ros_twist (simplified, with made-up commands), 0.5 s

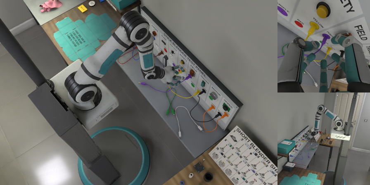R 585 -117 253, 68 -29 -67, -36 -93 4, 44, tips 0 -30 147, 40 -13 149, 17 23 146, -18 25 147, -29 -10 147. Base. Camera -69 -649 1692, 25 38 -89, 75 -66 -7

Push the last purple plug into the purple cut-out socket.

twist: {linear: {x: -0.037, y: 0.009, z: 0.006}, angular: {x: 0.47, y: -0.15, z: 0.15}}
gripper: {position: 0.044}
thumb: {thumb_x: 0.000, thumb_y: 0.000, thumb_z: 0.000}
index: {index_x: -0.004, index_y: 0.001, index_z: -0.002}
middle: {middle_x: 0.000, middle_y: 0.000, middle_z: 0.000}
ring: {ring_x: 0.000, ring_y: 0.000, ring_z: 0.000}
little: {little_x: 0.000, little_y: 0.000, little_z: 0.000}
cmd_vel: {linear: {x: -0.001, y: 0.000}, angular: {z: 0.000}}
